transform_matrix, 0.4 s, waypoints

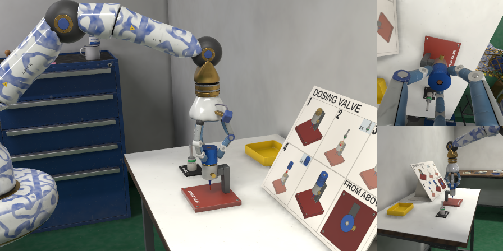R 590 -174 945, 0 0 -100, -92 40 0, 35, tips 0 -25 146, 20 13 146, -24 13 146. Camera 144 -1215 1351, 34 90 -28, 93 -36 -4
matrix: -0.402 -0.915 -0.004 0.590 -0.916 0.402 0.001 -0.174 0.001 0.004 -1.000 0.945; gripper: 0.035; thumb: 0.000 -0.025 0.146; index: 0.020 0.013 0.146; middle: -0.024 0.013 0.146

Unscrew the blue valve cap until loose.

matrix: -0.491 -0.871 -0.004 0.589 -0.871 0.491 0.001 -0.174 0.001 0.004 -1.000 0.946; gripper: 0.037; thumb: 0.000 -0.026 0.146; index: 0.022 0.014 0.146; middle: -0.025 0.014 0.147
